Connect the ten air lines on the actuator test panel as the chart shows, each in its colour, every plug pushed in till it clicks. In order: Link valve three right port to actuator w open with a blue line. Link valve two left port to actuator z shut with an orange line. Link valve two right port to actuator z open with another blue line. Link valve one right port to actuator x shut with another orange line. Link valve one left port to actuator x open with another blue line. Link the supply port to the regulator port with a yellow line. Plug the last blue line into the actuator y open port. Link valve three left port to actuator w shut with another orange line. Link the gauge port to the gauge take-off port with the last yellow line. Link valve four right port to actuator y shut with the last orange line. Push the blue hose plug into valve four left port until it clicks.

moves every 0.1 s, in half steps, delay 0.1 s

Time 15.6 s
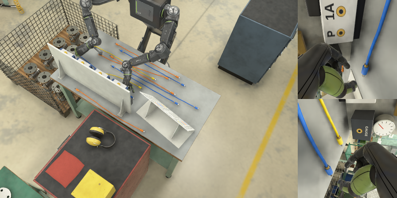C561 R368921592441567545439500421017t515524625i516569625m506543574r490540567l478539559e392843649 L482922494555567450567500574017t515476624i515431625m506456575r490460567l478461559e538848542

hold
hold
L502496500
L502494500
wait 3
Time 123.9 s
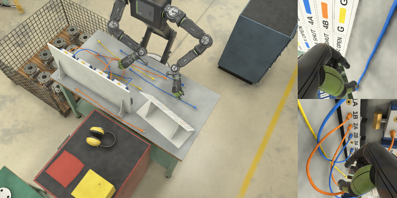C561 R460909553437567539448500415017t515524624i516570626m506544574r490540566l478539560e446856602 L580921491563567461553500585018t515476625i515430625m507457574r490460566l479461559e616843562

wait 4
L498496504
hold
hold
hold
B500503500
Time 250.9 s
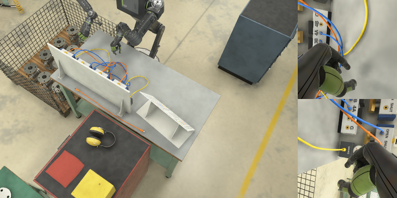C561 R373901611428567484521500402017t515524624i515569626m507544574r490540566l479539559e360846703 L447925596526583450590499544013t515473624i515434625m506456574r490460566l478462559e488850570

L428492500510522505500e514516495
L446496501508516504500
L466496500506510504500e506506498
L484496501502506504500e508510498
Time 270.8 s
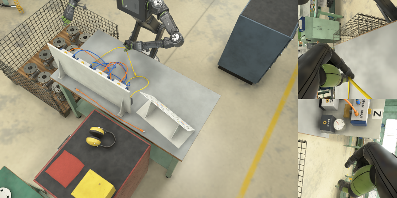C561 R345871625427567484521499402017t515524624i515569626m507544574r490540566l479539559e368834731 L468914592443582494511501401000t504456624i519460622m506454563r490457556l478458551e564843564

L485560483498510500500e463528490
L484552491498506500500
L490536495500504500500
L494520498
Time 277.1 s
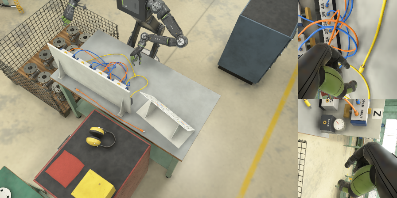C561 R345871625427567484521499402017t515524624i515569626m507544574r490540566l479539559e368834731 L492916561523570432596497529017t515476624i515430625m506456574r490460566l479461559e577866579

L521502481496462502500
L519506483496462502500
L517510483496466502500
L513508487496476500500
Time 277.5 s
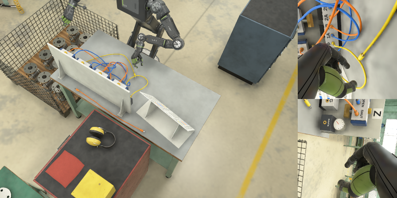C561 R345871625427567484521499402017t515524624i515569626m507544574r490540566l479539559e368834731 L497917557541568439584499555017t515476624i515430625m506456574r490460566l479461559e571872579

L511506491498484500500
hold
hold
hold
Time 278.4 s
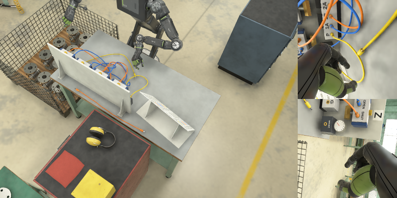C561 R348873623428567484521499402017t515524624i515569626m507544574r490540566l479539559e367834729 L499918556547567442578500563017t515476624i515430625m506456574r490460566l479461559e568876579

R574550462502484498500
R580554464502476496500
R582556467502468496500
R582558469502464496500
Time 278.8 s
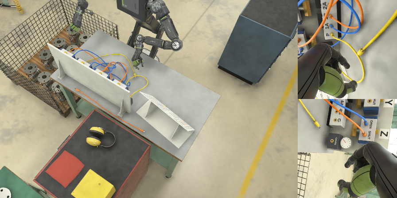C561 R363883616431568477532500405017t515524624i515569626m507544574r490540566l479539559e363837720 L499918555547567442578500563017t515476624i515430625m506456574r490460566l479461559e568876579

R582560469502462496500e488514463
R580560468502462496500
R576560468502462494500
R572566466502462494500
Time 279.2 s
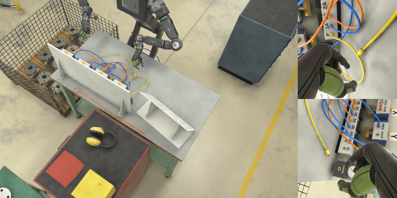C561 R380896608441570461556501417017t515524624i515569626m507544574r490540566l479539559e361841711 L499918555547567442578500563017t515476624i515430625m506456574r490460566l479461559e568876579

R568568466502462496500
R556568463502466496500
R540564460502470496500
R513556453502476496500
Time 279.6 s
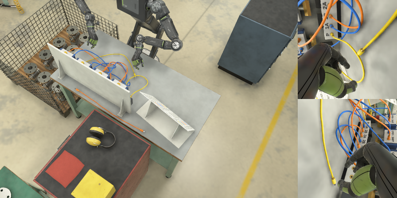C561 R395911599456573448576500435017t515524624i515569626m507544574r490540566l479539559e360848699 L499918555547567442578500563017t515476624i515430625m506456574r490460566l479461559e568876579

R485544445500486498500
R459528440500494500500
R443518437
R435508438
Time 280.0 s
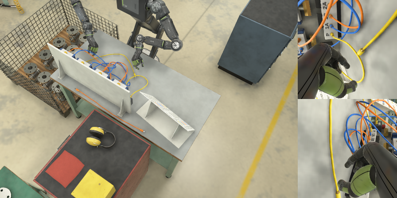C561 R393922588463574444583500445017t515524624i515569626m507544574r490540566l479539559e361849686 L499918555547567442578500563017t515476624i515430625m506456574r490460566l479461559e568876579

R437504444
R444500455
R456500463500500500500
R471500474
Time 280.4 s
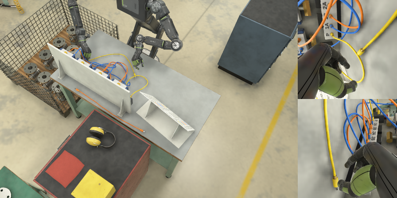C561 R380924575463574444583500445017t515524624i515569626m507544574r490540566l479539559e362842673 L499918555547567442578500563017t515476624i515430625m506456574r490460566l479461559e569875579

R483498485
R492498496
hold
hold
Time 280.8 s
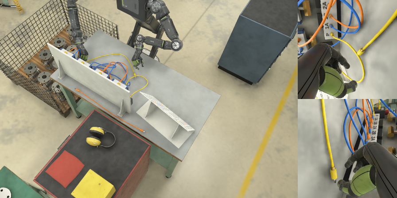C561 R376924571463574444584500445017t515524624i515569626m507544574r490540566l479539559e364840668 L499918555547567442578500563017t515476624i515430625m506456574r490460566l479461559e569875579

R500504504
R498512506
R496516508
R498518506500502500500l501500501
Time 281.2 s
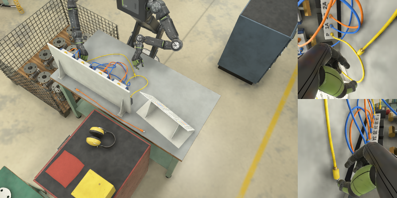C561 R375926571463574444583500445017t515524624i515569626m507544574r490540566l479539559e364841668 L499918555547567442578500563017t515476624i515430625m506456574r490460566l479461559e569875579

R500518502
R502518502
R502514502
R500510502
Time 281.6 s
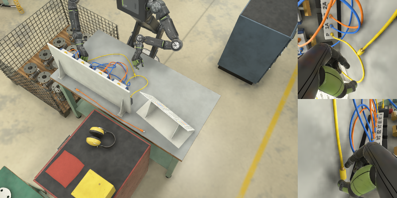C561 R375930572463574444583500444017t515524624i515569626m507544574r490540566l479539560e364845669 L499918555547567442578500563017t515476624i515430625m506456574r490460566l479461559e569875579

hold
hold
R502500502t500504500i500495500
Rl500500499
Rt500504500i500494500
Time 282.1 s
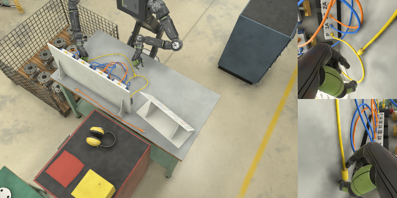C561 R375931572463574444583500444015t515526624i515568626m507544574r490540566l479539560e364846669 L499918555547567442578500563017t515476624i515430625m506456574r490460566l479461559e569875579

Rt500504500i501494499
Ri501493500
Rt500503500
Rt500503500i501494500
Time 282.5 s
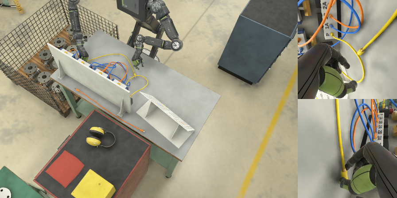C561 R375931572463574444583500444008t515530624i515562626m507544574r490540566l479539559e364846669 L499918555547567442578500563017t515476624i515430625m506456574r490460566l479461559e569875579

Rt500504500i501492499
Rt500501500i501495499
Rt500506498i501490497m500500499r500500499l500500499
Rt501511497i502486496m500500497r500500497l500500497
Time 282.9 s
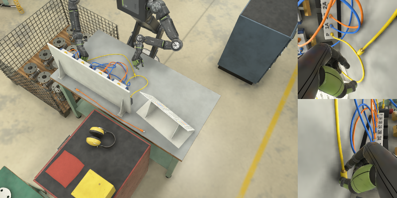C561 R375931572463574444583499444006t515530625i516559626m507544574r490540566l479539559e364846669 L499918555547567442578500563017t515476624i515430625m506456574r490460566l479461559e569875579

Rt501513496i502485495
Rm500500497r500500497
Rm500500497r500500497l501501498
Rm500500497l501501498
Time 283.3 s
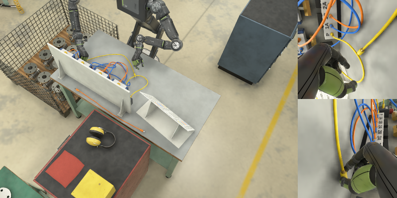C561 R375931572463574444583500444004t514531624i516557626m507544571r490540562l479539556e364846669 L499918555547567442578500563017t515476624i515430625m506456574r490460566l479461559e569875579

Rm500500497r500500497l501501498
Rm500500497l500500498
Rt502515496i503485494m500500497r500501497l500500498
Rt503520494i504480492m500500497l500500498
Rt503521493i504479491m500500497l500501498e500506500
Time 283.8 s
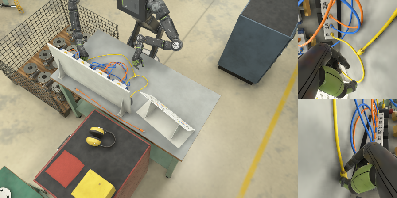C561 R375931572463574444583500444004t514531624i516556626m507544566r490540558l479540553e364846669 L499918555547567442578500563017t515476624i515430625m506456574r490460566l479461559e569875579

Rm500501498r500501499
Ri499480491m500501498r500501499l500501499
Re502508500
hold
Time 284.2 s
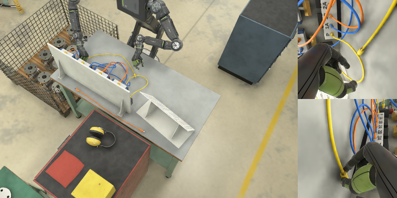C561 R375931572463574444583500444003t511532624i516555625m507545563r490541557l478541551e364847669 L499918555547567442578500563017t515476624i515430625m506456574r490460566l479461559e569876579

Rt506522493r499501499
Re500508504
hold
hold
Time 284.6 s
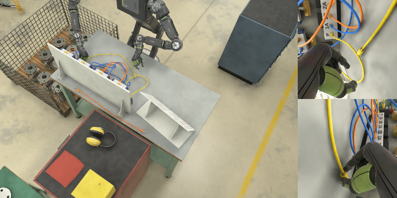C561 R375931572463574444583500444003t511531624i516555625m507545563r490542556l478541551e364848670 L499918555547567442578500563017t515476624i515430625m506456574r490460566l479461559e568876579

Re502508502
hold
hold
Re500510504
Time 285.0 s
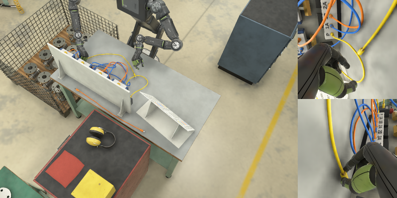C561 R375931572463574444583500444003t511531624i516555625m507545563r490542556l478541551e364849671 L499918555547567442578500563017t515476624i515430625m506456574r490460566l479461559e569875579

hold
Re502516506
hold
Re502516508
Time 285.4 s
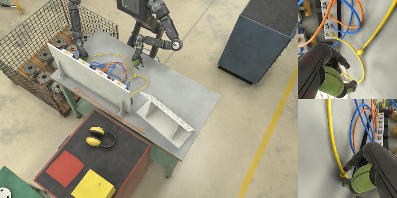C561 R375931572463574444583500444003t511531624i516555625m507545563r490542556l478541551e364851672 L499918555547567442578500563017t515476624i515430625m506456574r490460566l479461559e569876579

Re501520510
Re503526512
Re505530514
Re507534516
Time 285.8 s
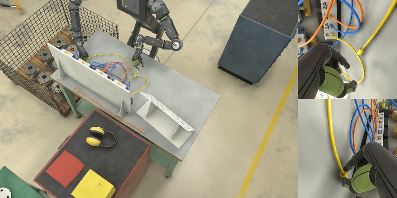C561 R375931572463574444583500444003t511531624i516555625m507545563r490542556l478541551e364855675 L499918555547567442578500563017t515476624i515430625m506456574r490460566l479461559e569876579

R502500500e509538517
Re509536515
R498494502
R494488508502498502500e499506510
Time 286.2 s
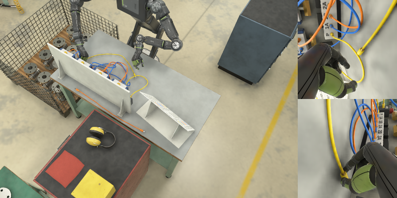C561 R375931572463574444583500444003t511531624i516555625m507545563r490542556l478541551e366862678 L499918555547567442578500563017t515476624i515430625m506456574r490460566l479461559e569875579

R481474517508498506500t506521493r500501499l500501500e493488516
R472466530513498513500t505515496i502486495e485466517
R462456542519498519500i502487495 L502498502
R459454550523498521500t505513497i502489496
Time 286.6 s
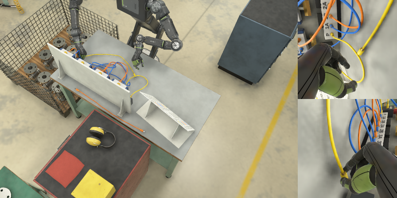C561 R370926576459575449584509446004t512531624i516555626m507545563r490543556l478542551e364859681 L499918555547567442578500563017t515476624i515430625m506456574r490460566l479461559e569876579

R460446540525498523500t504515496i502486495
R469448520525498523500t504518495i503484494
R481454487525498521500t503520494i503482493
R494466460523498519500t504522493i504479492
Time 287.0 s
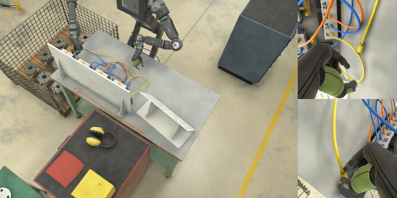C561 R362916583446575461581533451004t513531625i516556626m507545563r490543556l478542551e361849684 L499918556547567442578500563017t515476624i515430625m506456574r490460566l479461559e569876579

R503480446519500517500t504523492i504478491
R507490448515500515500
R508494464510498509500i504478490
R505496482504500504500
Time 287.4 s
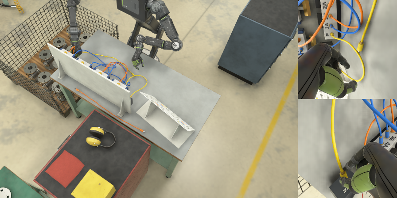C561 R362913573438572470576548457003t512532625i517555626m507545563r490543556l478542551e364846669 L499918555547567442578500563017t515476624i515430625m506456574r490460566l479461559e569876579

hold
R500496500
hold
hold
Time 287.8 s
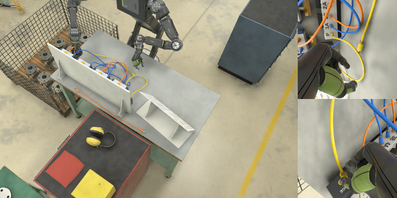C561 R362913572437572471576550458003t512532624i517555626m507545563r490543556l478542551e366846665 L499918555547567442578500563017t515476624i515430625m506456574r490460566l479461559e569876579

hold
hold
hold
hold
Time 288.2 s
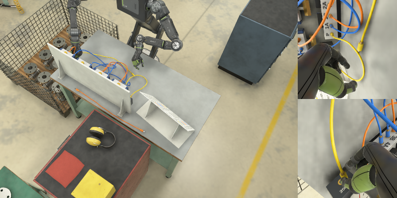C561 R362913571437572471576550458003t511532624i518555626m507545563r490543556l478542551e366846665 L499918555547567442578500563017t515476624i515430625m506456574r490460566l479461559e569876579

hold
hold
hold
R498504502498500502500
R496512502494500504500
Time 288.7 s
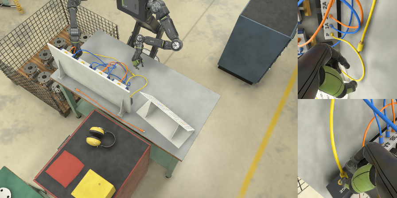C561 R362913571437572471576549458003t511532624i518554626m507545563r490543556l478542551e366846665 L499918555547567442578500563017t515476624i515430625m506456574r490460566l479461559e569876579

R492522502490500505500
R488528501487500509500
R488526503488500507500e500512508
R494518504492500506500
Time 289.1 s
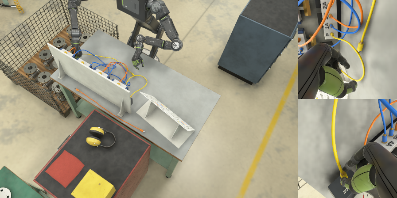C561 R360917571433566466573550454003t511532624i518554626m507545563r490543556l478542551e365849667 L499918555547567442578500563017t515476624i515430625m506456574r490460566l479461559e569876579

R498506502494500504500
Rt505517495i501484494
Rt505512497i501489496
R500500502
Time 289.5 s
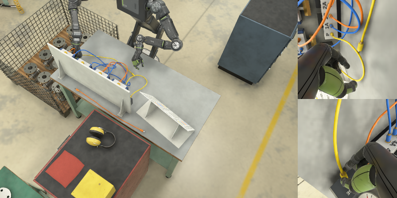C561 R359919571432563463572550451003t511532624i517555626m507545563r490543556l478542551e365850668 L499918555547567442578500563017t515476624i515430625m506456574r490460566l479461559e569875579

Ri502488496
hold
hold
hold
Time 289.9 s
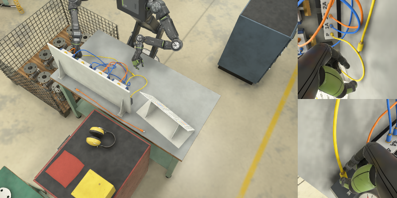C561 R359920571432563463572550451004t513531625i516556626m507545563r490543556l478542551e365850668 L499918555547567442578500563017t515476624i515430625m506456574r490460566l479461559e569875579

hold
hold
hold
R500496502504492498500
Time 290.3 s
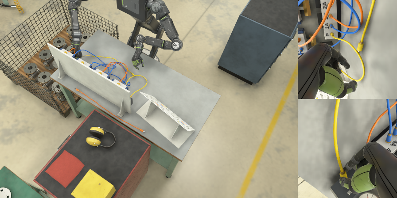C561 R359920571432563463572550451004t513531625i516556626m507545563r490543556l478542551e365850668 L499918555547567442578500563017t515476624i515430625m506456574r490460566l479461559e569875579

R498496502508484494500
R494496500508486494500
R492498496506490496500
R493496490
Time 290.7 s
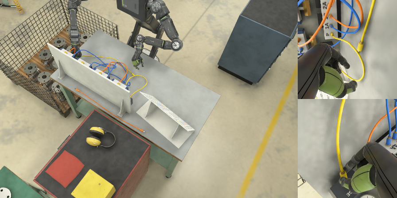C561 R358920571436567461577550460004t513531625i516556626m507545563r490543556l478542551e365849668 L499918555547567442578500563017t515476624i515430625m506456574r490460566l479461559e569875579

R493496490
R494496492
R494498494
hold
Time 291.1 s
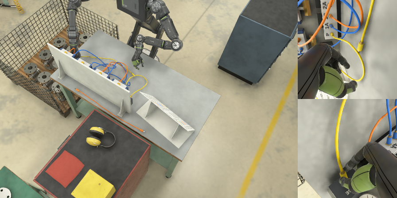C561 R357920569438568460578550462004t514531625i516556626m507545563r490543556l478542551e366849665 L499918555547567442578500563017t515476624i515430625m506456574r490460566l479461559e569875579

Rt502514496i502486495
Rt503516496i503484495
Rt502518495i503482493
Rt503522493i504478491
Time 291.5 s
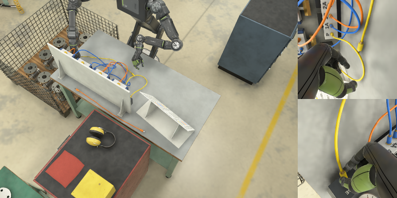C561 R357920568438568460578550462004t514532625i516556627m507545563r490543556l478542551e367850665 L499918555547567442578500563017t515476624i515430625m506456574r490460566l479461559e569875579

R498496498t504531487i506468484m500500501r500500501
R496494494t505534485i507466482
R493494488
R487496481m500500499r500500499
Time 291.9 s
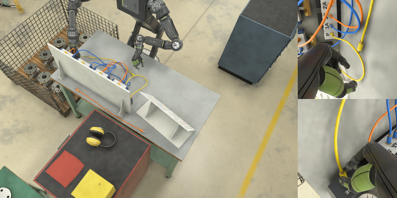C561 R357920568438568461578550462002t514533625i516555626m507545563r490543556l478542551e367850664 L499918555547567442578500563017t515476624i515430625m506456574r490460566l479461559e569875579

R485498481
R483498479
R485500481
hold
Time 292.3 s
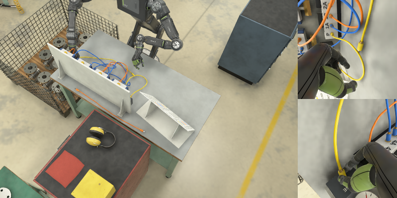C561 R356919565438568461578549462001t520534624i516555626m507545562r490543556l478542551e368850661 L499918556546567442578500563017t515476624i515430625m506456574r490460566l479461559e568875579

hold
R487504489
R485504487
R483504485
R483504483
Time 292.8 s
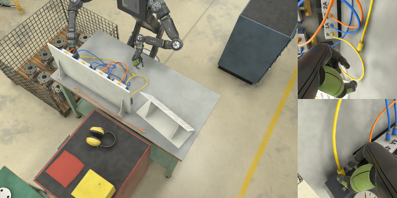C561 R355919565438568461578550462001t522534624i516555626m507545562r490543556l478542551e369850661 L499918556546567442578500563017t515476624i515430625m506456574r490460566l479461559e569875579

hold
Rt498529487i506472485
Rt499523490i504478488m500500501
Ri505477487
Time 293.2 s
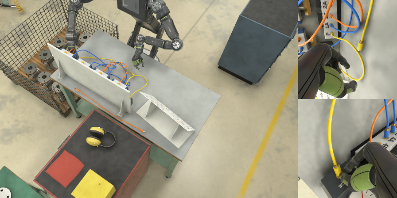C561 R355917562438567460578550462000t519539623i517548624m507545562r490543556l478542551e369850659 L499918555546567442578500563017t515476624i515430625m506456574r490460566l479461559e569875579

Rt499520491i504481489m500500502r500500501l501499501
Rt497507497i501496497m500499505r500499502l501498503
Rt496491501i498515501m500498508r500498506l501498506
Rt496485502i498521502m500500506r500498508l501498507
